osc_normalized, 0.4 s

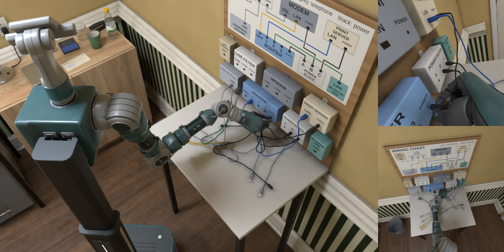R 371 -655 114, 54 -65 -54, -77 -64 0, 0, tips 15 37 124, 17 57 125, 7 44 71, -10 40 63, -21 39 56. Base. Camera -626 -485 1248, 64 11 -76, 8 -99 -8

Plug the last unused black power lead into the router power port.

[0.000, 0.000, 0.000, 0.000, 0.000, 0.000, 1.00, 0.000, 0.000, 0.000, 0.000, 0.000, 0.000, 0.000, 0.001, -0.027, 0.001, 0.003, -0.026, -0.003, 0.003, -0.017, 0.000, 0.000, 0.000]
